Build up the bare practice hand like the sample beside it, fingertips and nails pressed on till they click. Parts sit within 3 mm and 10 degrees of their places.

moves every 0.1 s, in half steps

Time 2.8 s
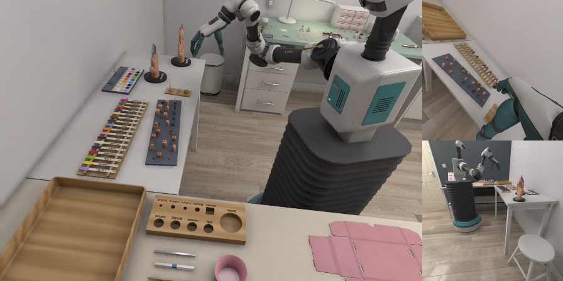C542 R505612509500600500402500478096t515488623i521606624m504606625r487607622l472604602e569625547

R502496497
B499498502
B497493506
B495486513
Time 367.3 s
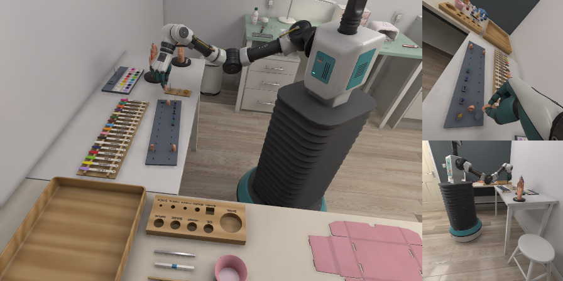C542 R457654517499600499458499409000t515537624i516555626m506544567r490540559l479540554e536639552

R481430584497554500500
R478432587499558502500m500500497l500501498
R478436587499558502500
R480438588499560502500m500501498r499501499
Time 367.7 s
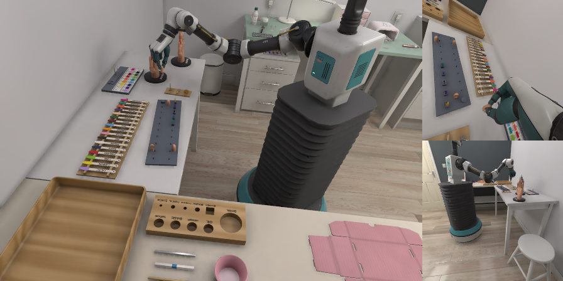C542 R452641534498600498425497433000t515537624i516555626m506544564r490541557l478541552e538633566

R480440591500562503500
R478444594500562503500
R478446594500560503500r500501499l500501499
R476450596500558503500
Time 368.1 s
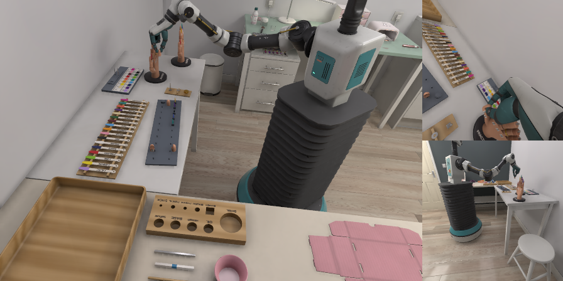C542 R447630554496600499404496471000t515537624i516555626m506545563r490542556l478541551e539626573

R476454596500556503500
R477460598502552501500
R478466600502550501500
R478480597502544501500
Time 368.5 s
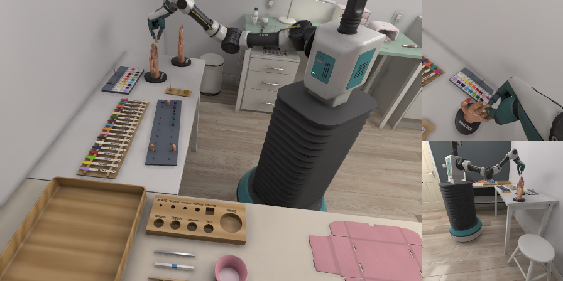C542 R441623575495600501400495508000t515537624i516555626m506545563r490542556l478542551e535621571

R479496592503538502500
R485520572504526501500
R489536550503514500500
R496542525
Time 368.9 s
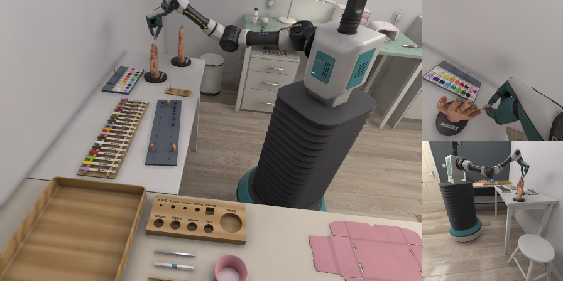C542 R438628589495600502403495524000t515537624i516555626m506545563r490542556l478542551e534618569

R501534508502502501500
R506520499
R504506498
hold
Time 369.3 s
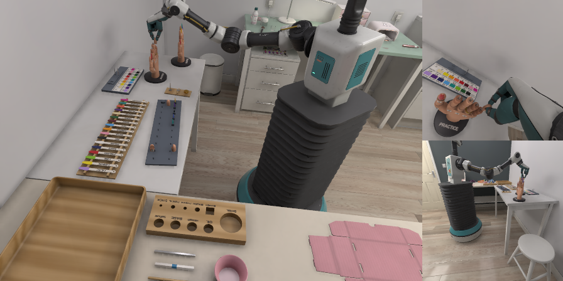C542 R438632589495600503403494524000t515537624i516555626m506545563r490542556l478542551e536621571

hold
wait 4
Rt504518494i503483493r500501500
hold
hold
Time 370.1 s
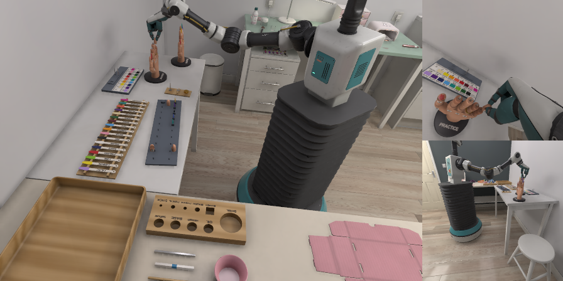C542 R438632589495600503403494524000t515537624i517555626m506545563r490543556l478542550e535621571

hold
hold
R506496499
hold
R506496499
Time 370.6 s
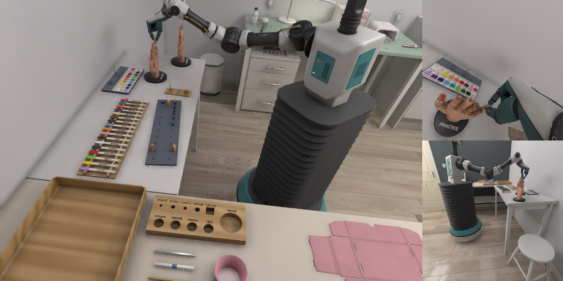C542 R438632589495600503403494524000t515537624i517555626m506545563r490543556l478542550e536621571

hold
hold
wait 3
R504500498498510499500t504522491i503479491
R502502497497516498500t505523490i504478490
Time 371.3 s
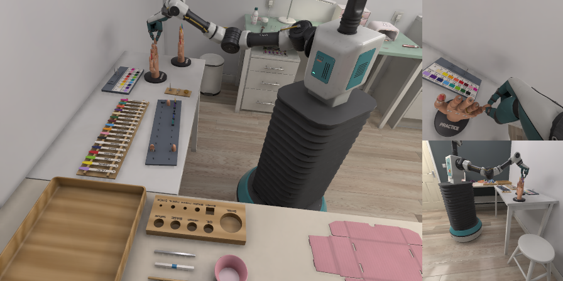C542 R438633589495600503404495528000t516537624i518555626m506545563r490543556l478542550e535621571

R501506496497514498500
R501508498i503477489
R504518501
R504526501
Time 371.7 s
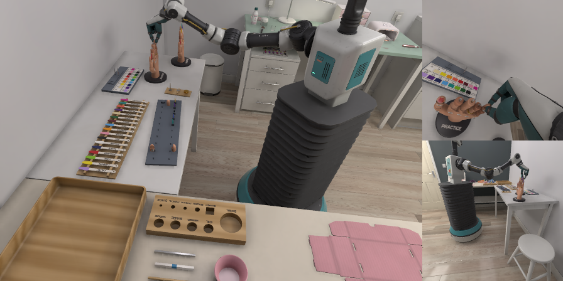C542 R438635589496600502406495532000t517538624i516555626m506545563r490543556l478542550e535622569

R504532498
R502536497
Rt501521491i505476489
R501526498
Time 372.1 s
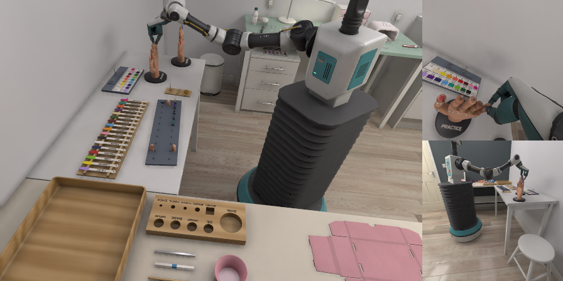C542 R438636589495600502406494532000t517539623i516556626m506545563r490543556l478542550e536623570

R498514499
R501502498
R501496498
R502492497
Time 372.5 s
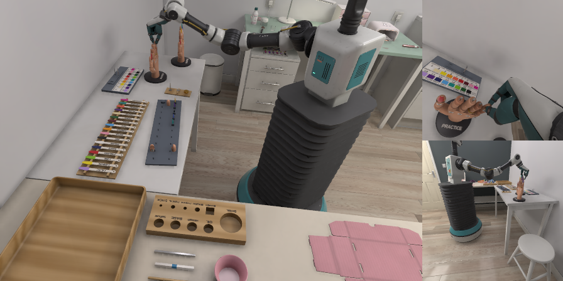C542 R437636589496600502406496533000t516538624i516555626m506545563r490543556l478542550e535622570

R504490498
hold
hold
R506494499t501517494i503482493
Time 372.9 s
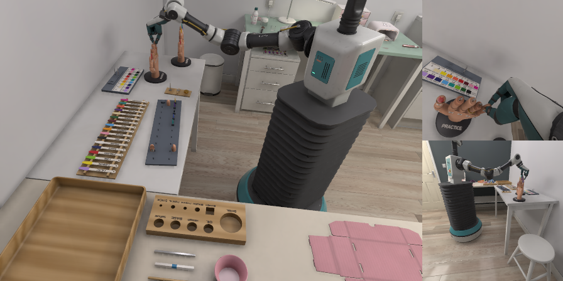C542 R437636589496600502405496532000t516538624i516555626m506545563r490543556l478542550e535622569

R506496499t500506498i501494498
Rt500499500i500501500
R504498498t500497500i500503500
R504498498t500495500i499504500
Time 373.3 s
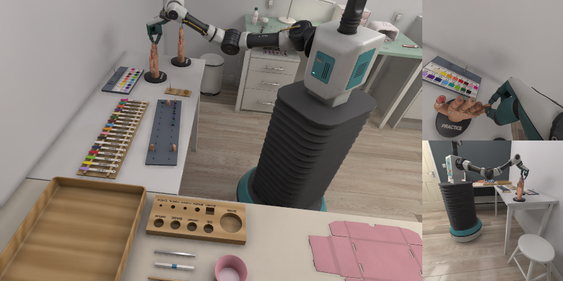C542 R437636589496600502405496532001t516535624i516558626m506545563r490543556l478542550e535622570

Rt499494500i499506499m500498503r500498503l500498504
Rt499494500m500497505r500497504l500499503
Rt500499500i500503499m500499507r500499505l501498506
R505494496t500501500r500499503l501499503
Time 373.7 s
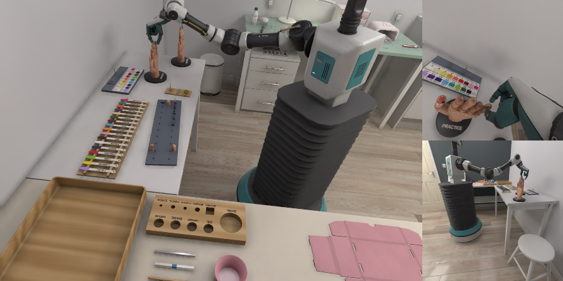C542 R437636589496600502405496532008t515530624i515563625m506542569r490541561l478540555e535622570

R505492496t500505500i501496500m500501506r500500506l501499505
R505494496i500497500
R504498498t500504500i500497500
Rt500503500i500496500r500500501l500500501
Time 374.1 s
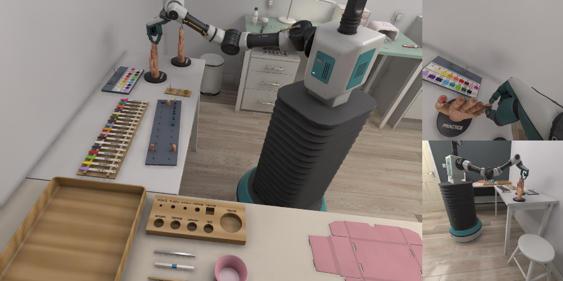C542 R438636588496600502405496532002t515535624i516560625m506543574r490541566l479539559e535622570

Rt499503500
Rt499503500i500496500
Rt500504500i500501500
Rt500504500
Rt500505498i501493498
Rt501510496i502486495m500500497r500500497l500500498
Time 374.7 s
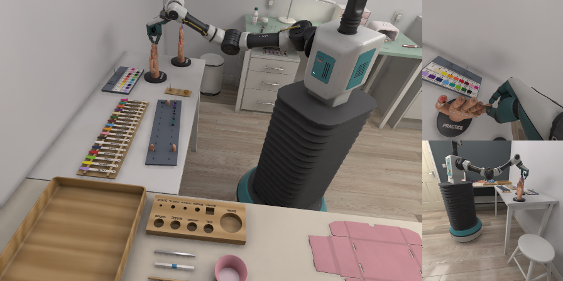C542 R438636588496600502405496532000t515538624i516558625m506543574r490540566l479539559e535622570

Rt502515494i503481493l501500497
Rm500500497r500500497
R504496498502500501500m500500497r500500497l501501497
R503498500i503484494m500500497r500500497
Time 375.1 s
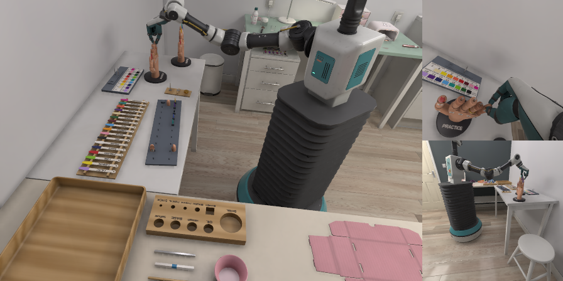C542 R437636588496600502405496532000t515538624i516557625m507543570r490540562l479539556e535623570

R503504500m500500497r500500497l500500498
R504510498500498500500m500500497r500500497l500500498
R504510498500490500500
R503510500500480500500m500500497r500501497l500501498
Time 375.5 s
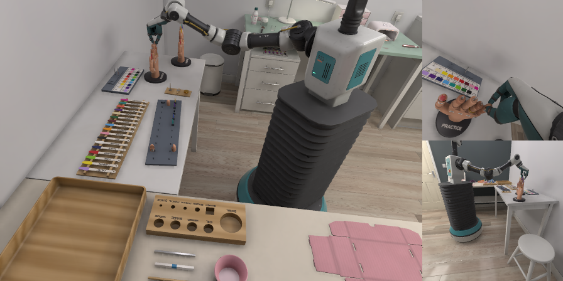C542 R438636588495600503404495528000t515539624i517557625m507544567r490540558l479540553e536623570

R501510498500476500500
R502510497498474499500
R502510497498474499500m500501498r499501499l500501499
R502510497498474499500
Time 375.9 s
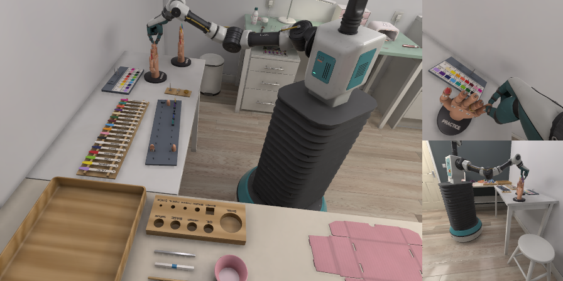C542 R438636588494600502401494511000t516539624i516557625m507544564r490542557l478541552e537621574

R502510497500482500500
Rt500514494r500502499
R502510497
hold
hold
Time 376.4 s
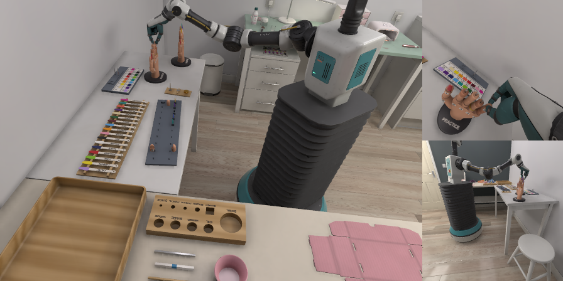C542 R438636588494600501400494505000t517539623i516557625m507545563r490543556l478541551e538620575

R502508497500488497500
R502508497500480497500
R502508497498484499500
Rt498514495
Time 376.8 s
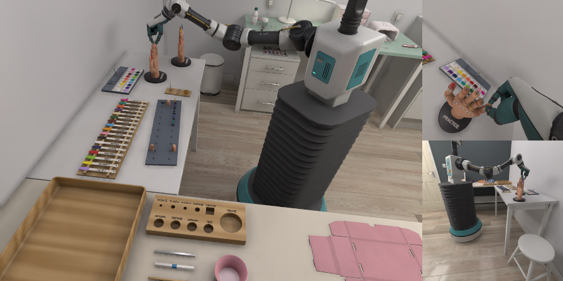C542 R438636588494600501400494496000t517539623i516557625m507545563r490543556l478541551e537619575

hold
hold
hold
R502506497500514500500
R502502497500526500500
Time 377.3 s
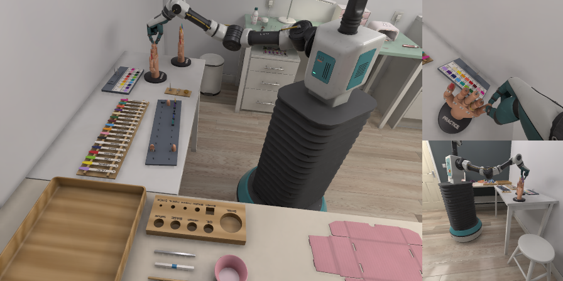C542 R437636588494600501400494502000t517538623i516557625m507545563r490543556l478541551e537619575

R502498497501522498500
R502496497500510497500
hold
hold
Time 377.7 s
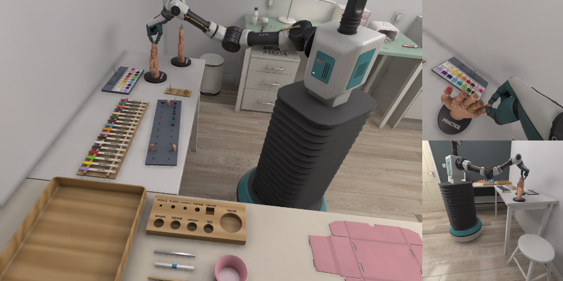C542 R437636588495600501401495509000t516538624i517556625m507545563r490543556l478541551e537620574

hold
Rt500508498i501492497
R504500498t500499500i500499500
Rt500498500i500502500
Rt500496500i500504500
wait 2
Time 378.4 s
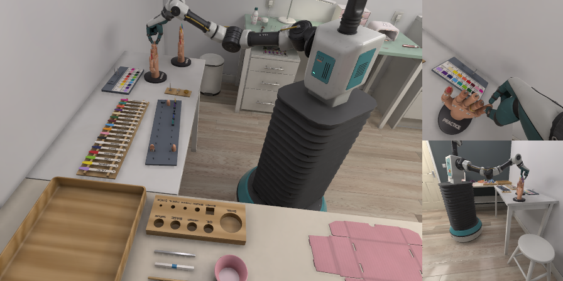C542 R437636588495600501401495509002t515536623i516560625m507545563r490543556l478541551e537621574

R506480499t501497500
R508460493i500499500
R511444476t500499500i500499500m500500502r500499502l500500502
R518444454t499500501i499500500r500498504
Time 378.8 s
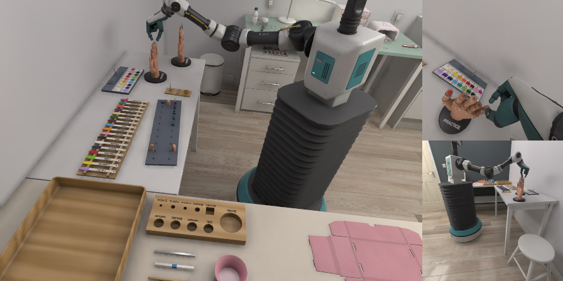C542 R438631586495600501401495509004t516533623i516560625m507545564r490543556l478541552e536619572

R527458427t499500501i499501500m500499507r500496505l501498505
R535478406500502500500m500499504r500498505l500499503
R538500395t500499500r500500504l501497504
R537512397500502497500m500499504r500501503l501499503
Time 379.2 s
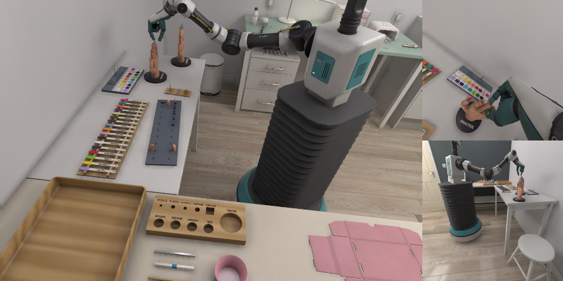C542 R444626569495600502401495510005t515533624i515561626m507544569r490540562l478540556e537624571

R537520397r500500502
R536526399r500500502
R535530400498500499500m499501502r500500502l500500501
R535532400498500496500l500500501
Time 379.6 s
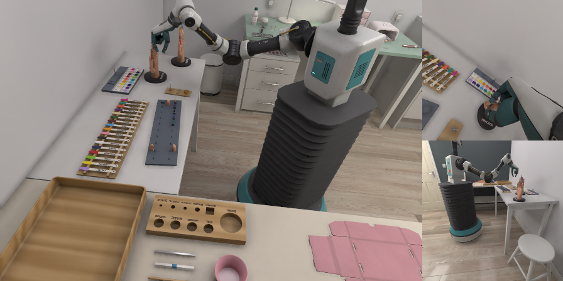C542 R451632548496600501401496511005t515532624i515561626m507543573r490540565l479539559e537634562

R536534401
R536538401500502497500m500500501
R535542403m500500501
R532542403
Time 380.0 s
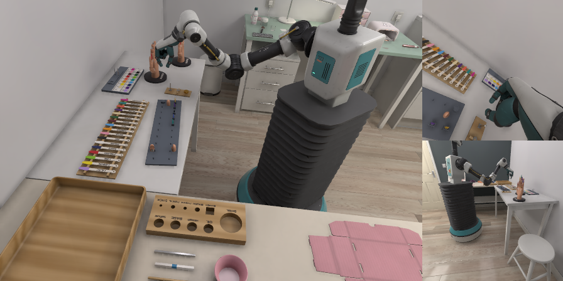C542 R457639531498600501401498512005t515532624i515561626m506543574r490541566l479539559e539645545

R534544405500500497500
R532544406
R532548406
R532550411
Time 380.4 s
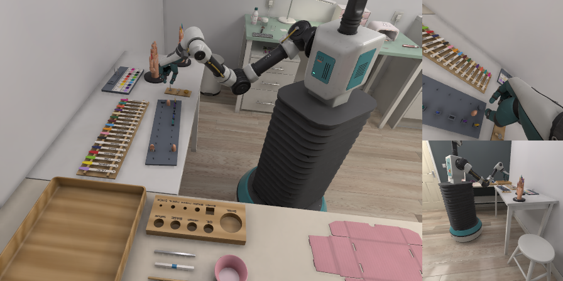C542 R463650509499600500401499512005t515532624i515561626m506543574r490541566l479539559e545653526

R533554412500502497500
R530554419
R525552428
R520546445
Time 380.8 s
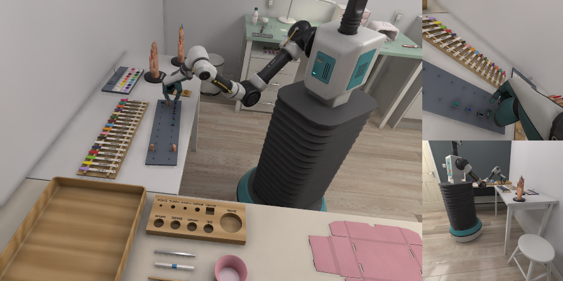C542 R469661492500600500401500513005t515532624i515561626m506543574r490541566l479539559e555659511

R514536465
R509530482
R505516494
R502506497
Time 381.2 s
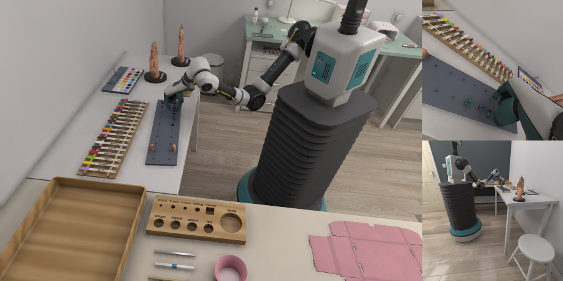C542 R471668487500600500401500513005t515532624i515561626m506543574r490541566l479539559e559661508

hold
R503498500
hold
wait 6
R500496500
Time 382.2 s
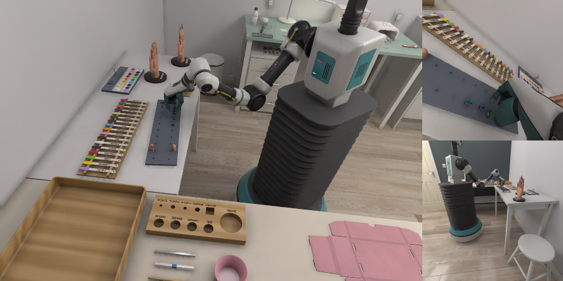C542 R471669487500600500401500513005t515532624i515561626m506543574r490541566l479539559e559661508

hold
hold
hold
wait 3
R504508498
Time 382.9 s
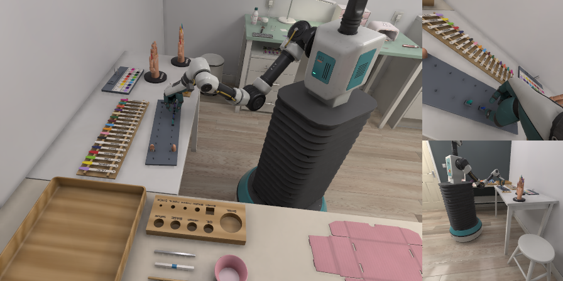C542 R471669487500600500401500513005t515532624i515561626m506543574r490541566l479539559e559661508

R505518496499500502500
R504524498
R503520500t500505500i501495500
R503512500
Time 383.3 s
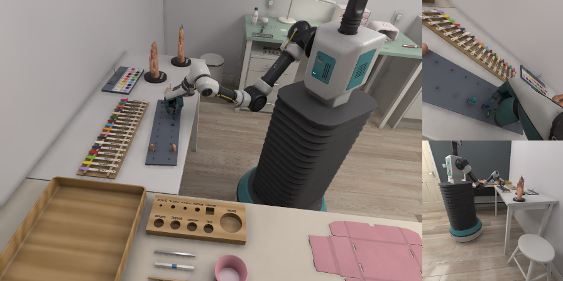C542 R471674487500600500401500513002t515534624i516559626m506543574r490541566l479539559e561662509

R503506500t500505500i501495500
Rt500504500i500495500
Rt500504500i500495500
Rt500504500i501495500
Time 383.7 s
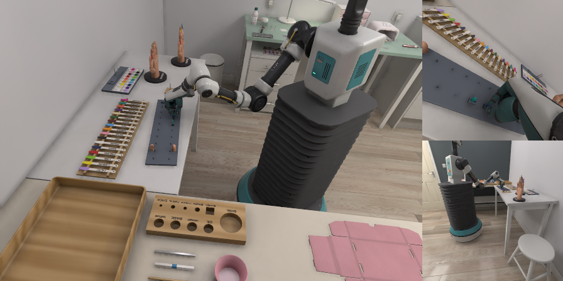C542 R471674487500600500401500513000t515539625i516554626m506543574r490541566l479539559e562663509

Rt500502500i501498499
Rt500504498i501494498m500500499
Rt501509496i501491496m500500497r500500497l500501498
R503494500t501513495i501489496l501500497
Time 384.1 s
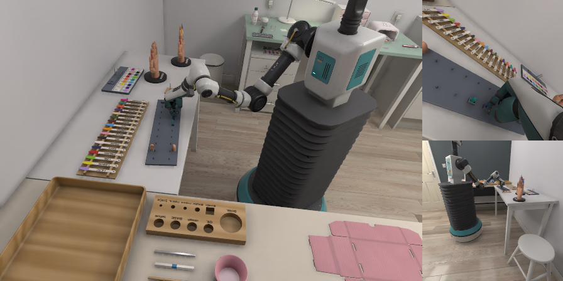C542 R471674487500600500401500513000t515539624i517551625m506543572r490541564l479539558e562663509

R506484499i501491496m500500497r500500497l501500497
R504472501m500500497r500500497l501501498
R500456510t502512496m500500497r500500497l501500498
R496444525m500500497r500500497l500500498
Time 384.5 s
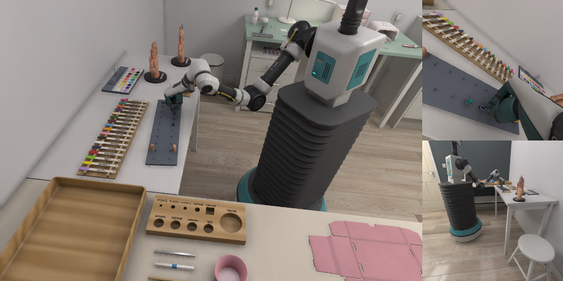C542 R471668488500600500401500513000t515538624i517550625m506543569r490540561l479540555e560662509

R490432548500502500500
R485430572i501493497m500500497r500501497l500500498
R481430586500502500500
R480438591500502500500m500500497r500501498l500501498
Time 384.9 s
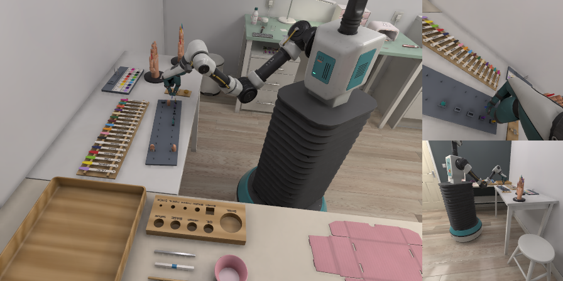C542 R467656503500600500401500514000t515538624i517550625m506543566r490541558l479539553e551658519

R478442594
R478444597500502503500t502513496m500501498r499501498
R478448600500504503500
R478452600m500501499r500501499l500501499
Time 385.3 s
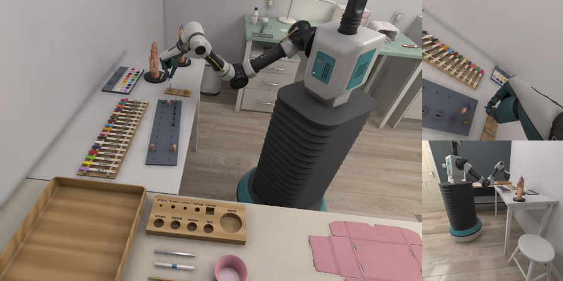C542 R462645523499600500401499516000t515538625i517550625m506544563r490542556l478541552e543651539

R475454600500504500500
R475454600
R475456600500502503500
R476458603500502503500
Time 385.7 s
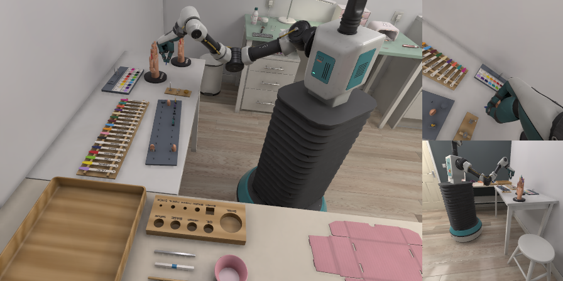C542 R456637544498600500402498518000t515538625i517550625m506545563r490542556l478541551e540640560

R474462602500504503500
R473462603
R471464602
R470466603499502502500
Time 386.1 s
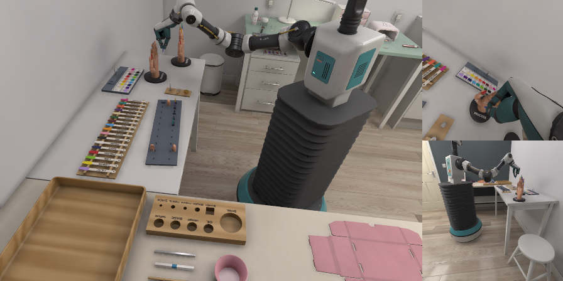C542 R450630565498600500402498519000t515538625i517550625m506545563r490542556l478541551e541628575

R470472601
R469476598502504501500
R469486582t503514495i501494497r499501500
R472496565
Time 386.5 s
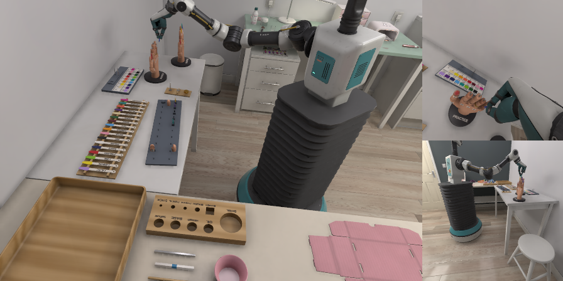C542 R443627584498600499402498521000t515538625i517550625m506545563r490543556l478541551e538620576

R479508540
R488516519
R496514505
hold
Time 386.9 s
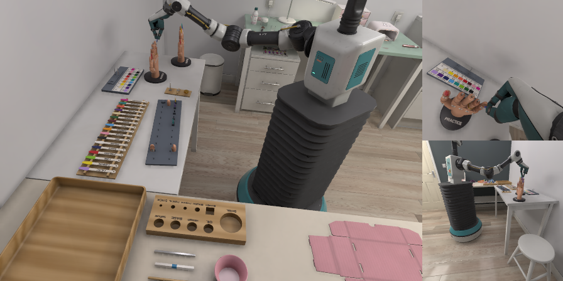C542 R440630588498600500402498521000t516538625i517550625m506545563r490543556l478541551e536619573

R504498498
hold
hold
hold
hold
hold
R504496498
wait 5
R506496499
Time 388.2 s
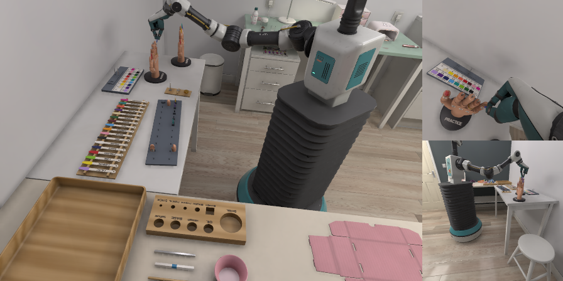C542 R440630588497600500402497521000t516538625i517550625m506545563r490543556l478541551e536619573

hold
hold
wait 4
R502496501
R495498504501502496500
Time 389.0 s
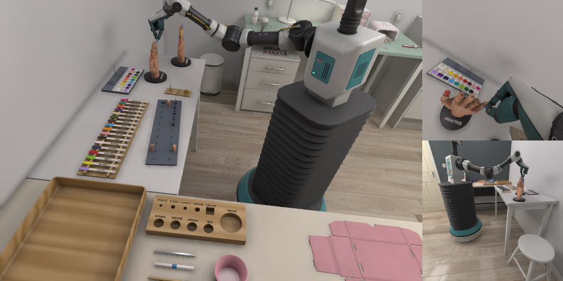C542 R440630588497600500402497521000t516538625i517550625m506545563r490543556l478541551e536619574

R490498500500502490500
R492498491500502490500
R496498492
R501502498
